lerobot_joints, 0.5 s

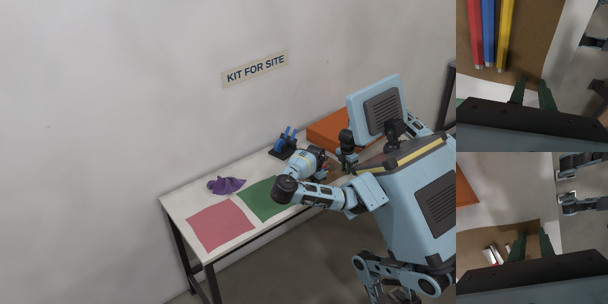R joints 150 7 -95 109 -70 81 9, 386 40 13, 0 0 -100, -100 0 0, 25. L joints -14 120 66 135 -71 85 -19, 385 249 13, 1 1 -100, -100 -1 -1, 25. Torso joints 218. Base. Camera -657 1163 1213, 75 -34 -56, -49 -86 -13
{"right_j1.pos": 150.3, "right_j2.pos": 7.4, "right_j3.pos": -94.8, "right_j4.pos": 109.2, "right_j5.pos": -69.6, "right_j6.pos": 81.4, "right_j7.pos": 9.0, "right_grip.pos": 22, "left_j1.pos": -13.8, "left_j2.pos": 119.7, "left_j3.pos": 66.3, "left_j4.pos": 135.4, "left_j5.pos": -70.8, "left_j6.pos": 84.7, "left_j7.pos": -18.9, "left_grip.pos": 22, "t1.pos": 217.5, "forward.pos": 0.0, "left.pos": 0.0, "turn_left.pos": 0.0}

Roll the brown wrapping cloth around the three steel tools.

{"right_j1.pos": 149.9, "right_j2.pos": 7.4, "right_j3.pos": -95.2, "right_j4.pos": 108.4, "right_j5.pos": -69.9, "right_j6.pos": 81.5, "right_j7.pos": 8.2, "right_grip.pos": 11, "left_j1.pos": -14.3, "left_j2.pos": 119.9, "left_j3.pos": 65.9, "left_j4.pos": 134.6, "left_j5.pos": -71.3, "left_j6.pos": 84.4, "left_j7.pos": -19.6, "left_grip.pos": 11, "t1.pos": 217.3, "forward.pos": 0.1, "left.pos": 0.0, "turn_left.pos": 0.0}
